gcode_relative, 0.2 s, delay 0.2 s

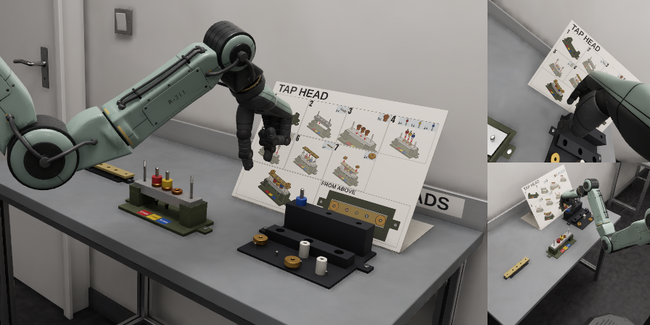R 692 -165 153, 5 1 -100, 99 11 5, 27, tips 19 24 149, 20 88 150, 8 52 89, -13 48 80. Camera -70 -858 453, 69 66 -29, 71 -71 6

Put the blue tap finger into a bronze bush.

G91 G1 X16.4 Y-23.7 Z-10.1 A0.0 B0.0 C0.2 S26.9
